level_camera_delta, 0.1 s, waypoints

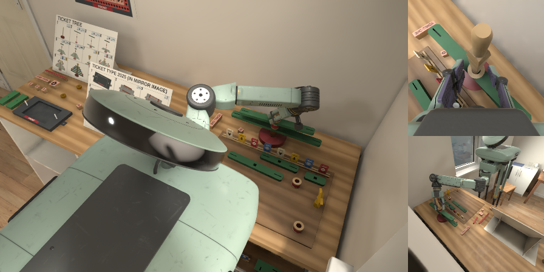R 305 849 910, -18 82 54, 94 -2 34, 50. Base. Camera 986, 0 73 69, 100 0 0

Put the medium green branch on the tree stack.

R504478484500500500500 B500500500
